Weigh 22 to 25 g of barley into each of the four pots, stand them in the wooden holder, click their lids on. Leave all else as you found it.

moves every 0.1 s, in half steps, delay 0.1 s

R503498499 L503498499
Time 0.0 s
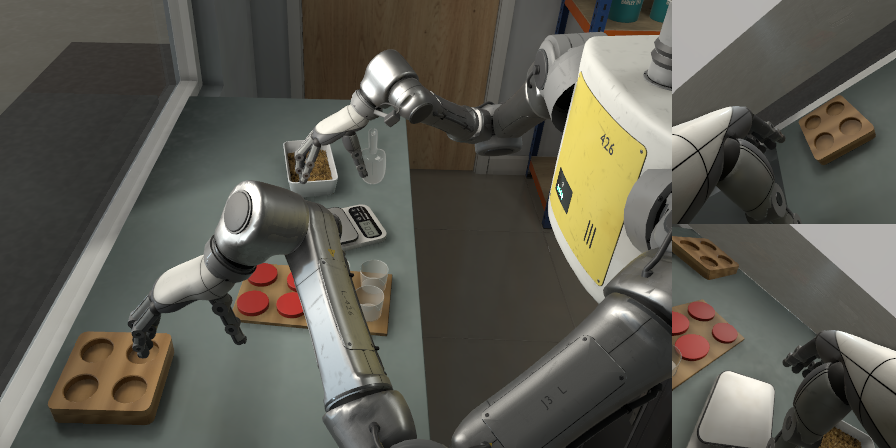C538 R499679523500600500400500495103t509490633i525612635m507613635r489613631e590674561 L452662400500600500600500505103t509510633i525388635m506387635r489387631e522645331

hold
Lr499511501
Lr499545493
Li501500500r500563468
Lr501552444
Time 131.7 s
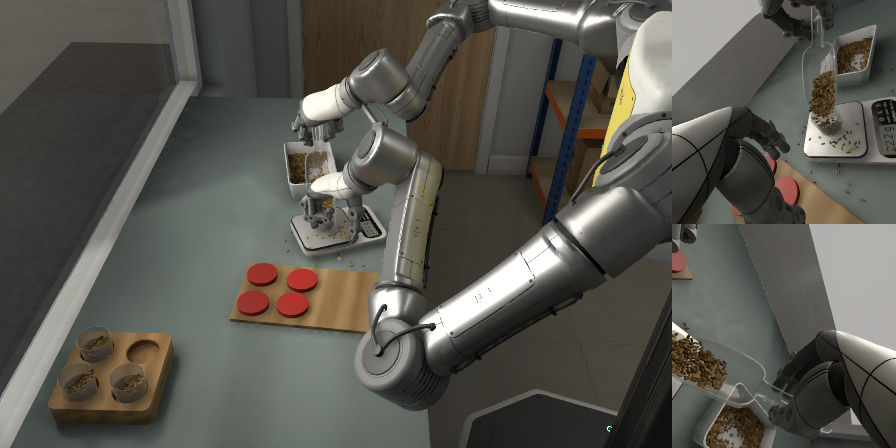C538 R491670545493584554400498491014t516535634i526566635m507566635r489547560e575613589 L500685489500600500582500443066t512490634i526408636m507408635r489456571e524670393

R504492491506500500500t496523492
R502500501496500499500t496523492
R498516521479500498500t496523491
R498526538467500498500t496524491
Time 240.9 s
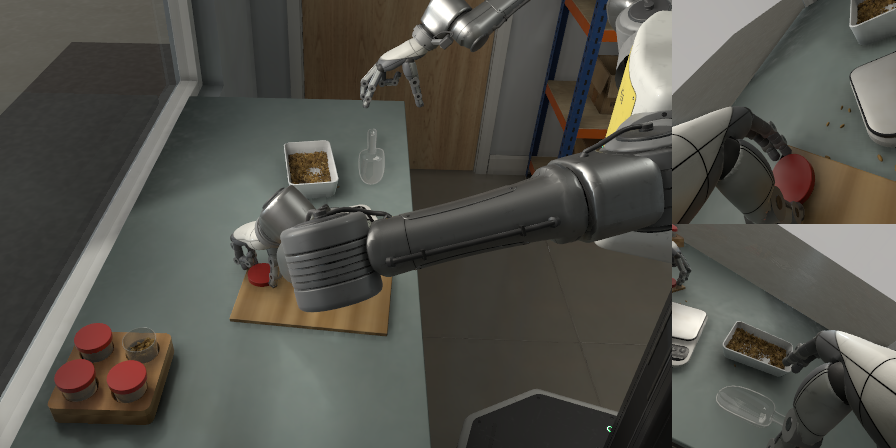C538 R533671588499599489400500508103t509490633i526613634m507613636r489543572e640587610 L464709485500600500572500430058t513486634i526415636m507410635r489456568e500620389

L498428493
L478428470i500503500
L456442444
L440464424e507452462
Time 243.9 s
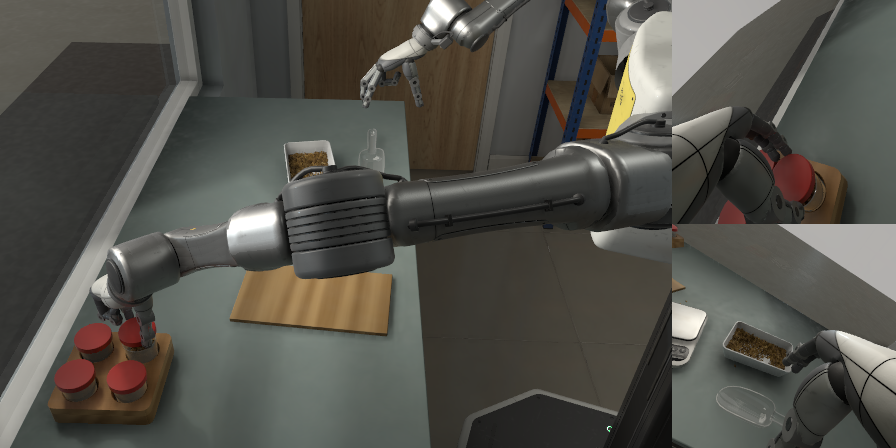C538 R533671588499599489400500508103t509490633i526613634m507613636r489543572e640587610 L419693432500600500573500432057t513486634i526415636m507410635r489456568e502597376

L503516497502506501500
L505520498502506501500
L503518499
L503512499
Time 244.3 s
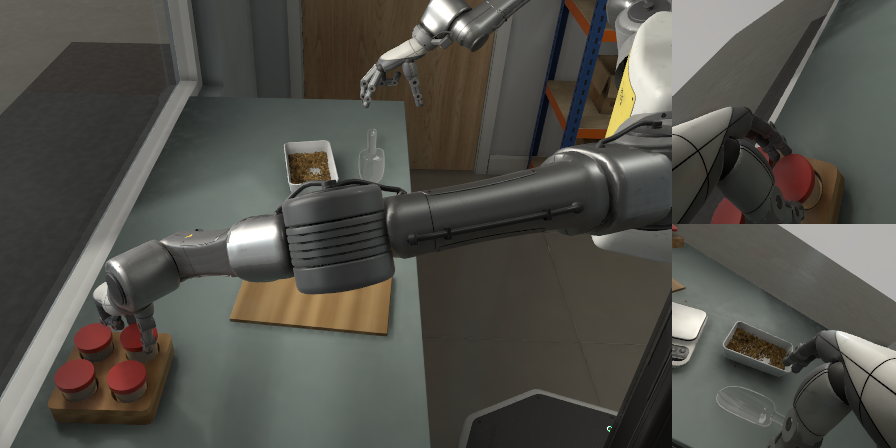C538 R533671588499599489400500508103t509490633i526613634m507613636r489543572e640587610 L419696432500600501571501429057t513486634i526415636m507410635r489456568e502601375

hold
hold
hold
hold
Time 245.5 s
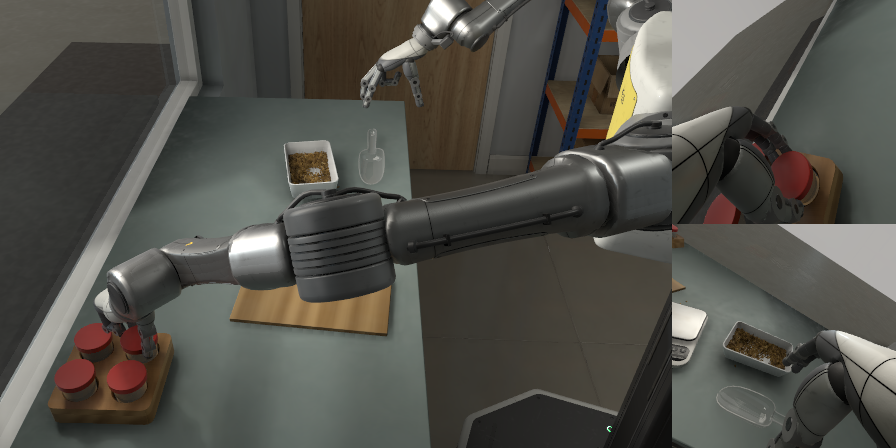C538 R534671588499599489400500508103t509490633i526613634m507613636r489543572e640587610 L419699431499600501571501429051t513483634i526416635m507416634r489454562e502604376

Lt504463490
Lt504463490
Lt504463490r500500499
L501500498500500500500t504464491i497520496m500511498
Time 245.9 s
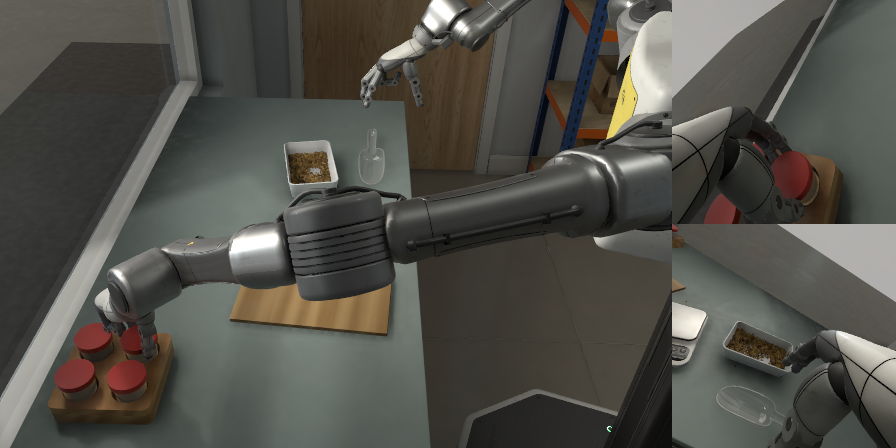C538 R534671588499599489400500508103t509490633i526613634m507613636r489543572e640587610 L419699432499600501571501429051t513484634i526416635m507417634r489454561e502604376

L503498499t501482497i499510498m500505499
L504496500t500501500i500501500m500501500r500500501
L506496500i500499500m500500499
Lm500499500
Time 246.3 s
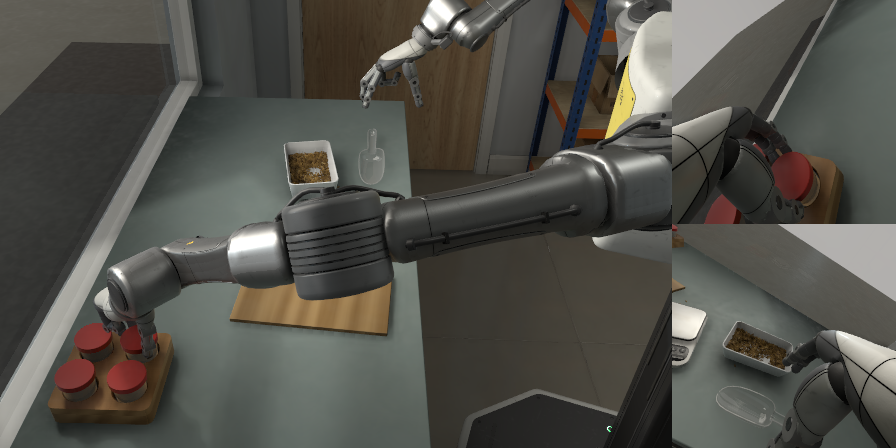C538 R533671588500599489400500508103t509490633i526613634m507613636r489543572e640587610 L418699432499600501571501429053t513485634i527415635m507416634r489454560e502603376

L504496500t500499500i500499500
Lt500501500i500499500m500499500
Lt499504500i500495500m500495500r500500501
Lt499508500i500492500m500490501r500502505
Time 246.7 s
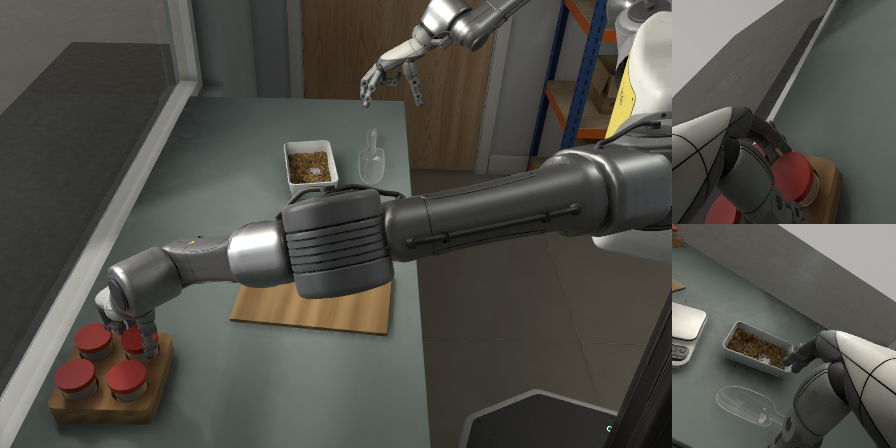C538 R533671588499599489400500508103t509490633i526613634m507613636r489543572e640587610 L419698432499600501571501429057t512487634i526413635m507414634r489454561e502603375

Lt499506500i499493500r500501506
Lt500502500i499497500m500496501r500501506
Lm500501500r500501505
hold
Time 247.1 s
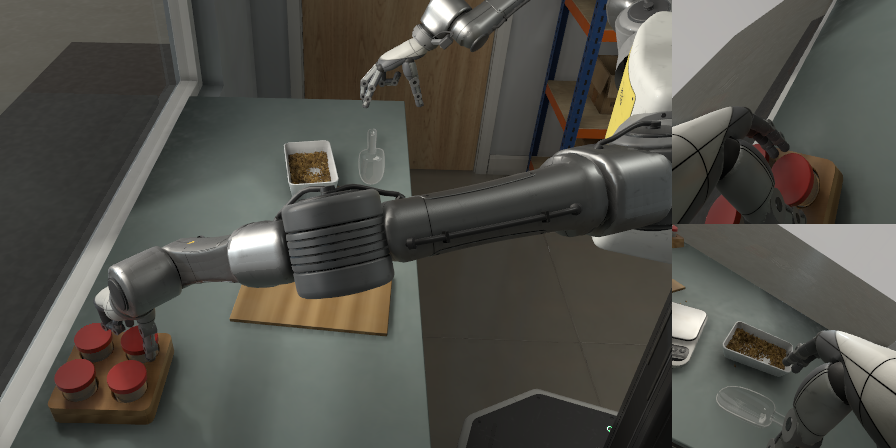C538 R533671588499599489400500508103t509490633i526613634m507613636r489543572e640587610 L419698432499600501571501429071t511493634i526406635m507405635r489455568e502603375

Lt500499500r500501502
hold
Lr500500501
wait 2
L503488499
L503474499
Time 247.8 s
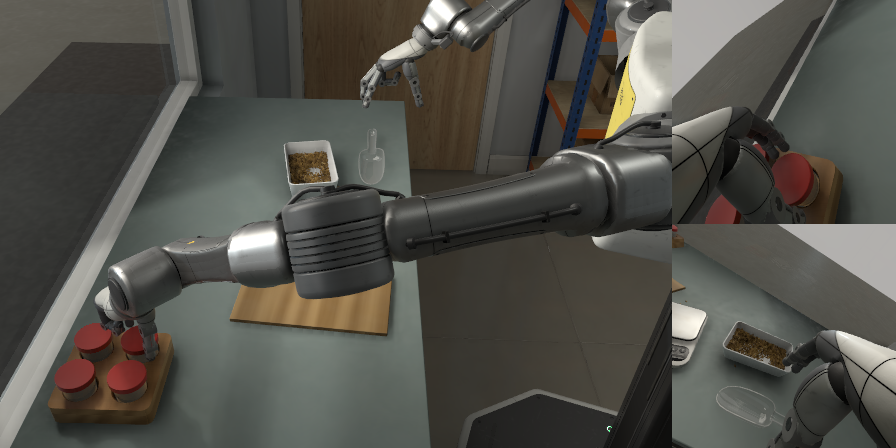C538 R533671588499599489400500508103t509490633i526613634m507613636r489543572e640587610 L419698432499600501571501429069t512492634i526406635m507406635r489456571e502603375

L507450498
L513426499t500501500i500499500m500499500
L530414499t499504500i500496500m500495500e516434476
L550414498t499507500i500493500m500492500e520426471
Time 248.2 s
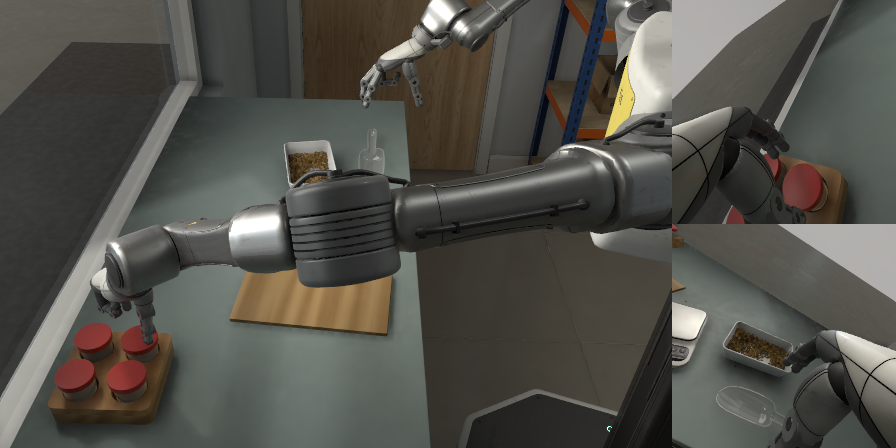C538 R533671588500599489400500508103t509490633i526613634m507613636r489543572e640587610 L420689432499600501571501429069t512492634i526406635m507406635r489456571e504596372

L562420496t498510500i500490500m500490500
L564428495499500497500t498511499i500490500m500490500
L555442496t498510499i500493500m500490500
L539460498t499507499i500493499m500492500
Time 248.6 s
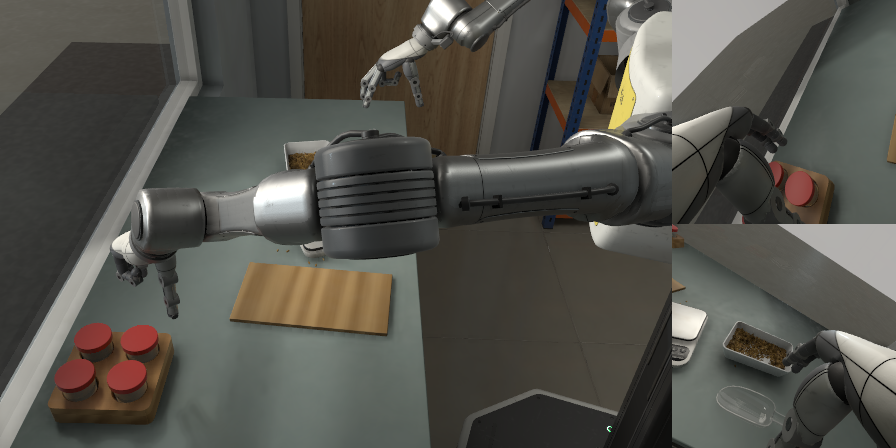C538 R534671588499599489400500508103t509490633i526613634m507613636r489543572e640587610 L432670431499600500571501430095t510505634i526393636m507393635r489456571e510580363

L522478498
hold
Li500499500
hold
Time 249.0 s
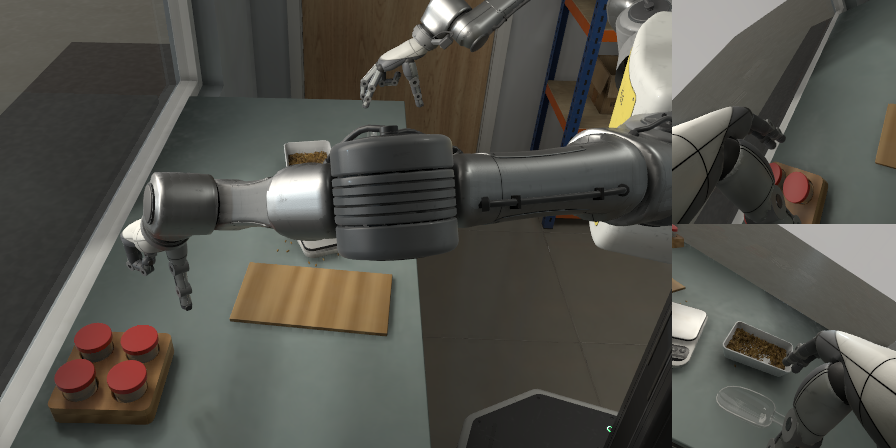C538 R533671588500599489400500508103t509490633i526613634m507613636r489543572e640587610 L436666431500600500571500429103t509510633i526388635m507387635r489456571e513577359

hold
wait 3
L503500497
hold
L503498499
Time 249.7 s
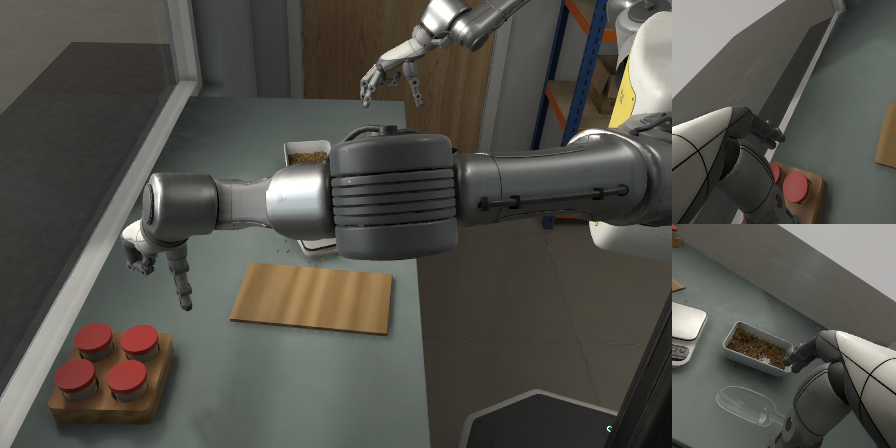C538 R533671588499599489400500508103t509490633i526613634m507613636r489543572e640587610 L436666431500600500571500429103t509510633i526387635m507387635r489456571e513577359

hold
hold
hold
hold
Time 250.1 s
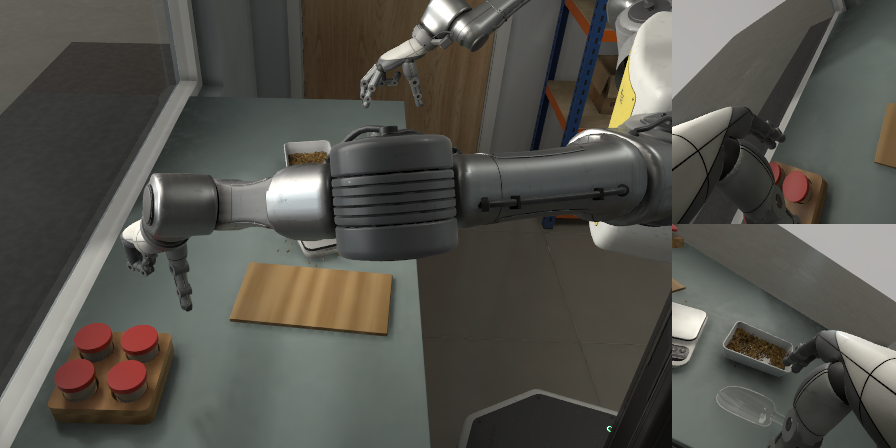C538 R533671588499599489400500508103t509490633i526613634m507613636r489543572e640587610 L436666431500600500571500429103t509510633i526387635m507387635r489456571e513577359

hold
hold
hold
hold
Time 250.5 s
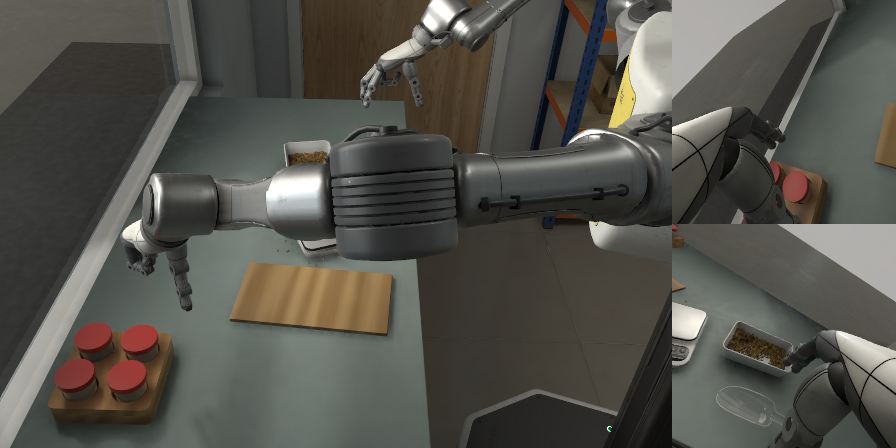C538 R533671588499599489400500508103t509490633i526613634m507613636r489543572e640587610 L436666431500600500571500429103t509510633i526387635m507387635r489456571e513577359

done
